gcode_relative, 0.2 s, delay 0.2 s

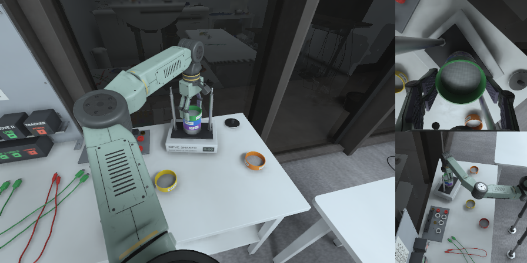R 832 -120 929, 0 0 -100, 61 -79 0, 80. Base. Head -12 42. Camera 238 -17 1355, 73 -15 -67, -21 -98 0

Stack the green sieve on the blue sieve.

G91 G1 X0.0 Y0.0 Z0.0 A0.0 B0.0 C0.0 S92.7
